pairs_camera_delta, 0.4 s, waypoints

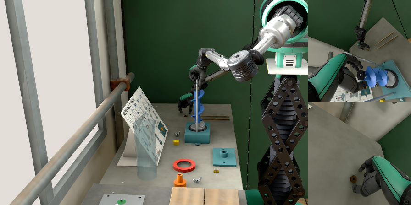R 196 56 2201, 5 95 32, -87 -12 47, 26, tips 15 18 124, 15 75 125, 6 43 74, -10 40 66, -21 39 59. L 226 -80 1820, -17 94 30, 5 31 -95, 37, tips 15 -21 124, 24 -73 125, 6 -72 125, -10 -40 66, -22 -39 59. Base. Camera 795, -5 -95 -32

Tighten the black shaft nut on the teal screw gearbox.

R: position x=+0 y=+0 z=+0 thumb thumb_x=+0 thumb_y=+0 thumb_z=+0 index index_x=+0 index_y=+0 index_z=+0 middle middle_x=+0 middle_y=+0 middle_z=+0 ring ring_x=+0 ring_y=+0 ring_z=+0 little little_x=-1 little_y=+0 little_z=+0 | L: position x=-2 y=-2 z=+1 rotation rx=-2.1 ry=-48.2 rz=-15.9 thumb thumb_x=+0 thumb_y=+0 thumb_z=+0 index index_x=+0 index_y=+0 index_z=+0 middle middle_x=+0 middle_y=+0 middle_z=+0 ring ring_x=+0 ring_y=+0 ring_z=+0 little little_x=+0 little_y=+0 little_z=+0 | base forward=+0 left=+0 turn_left=+0.0
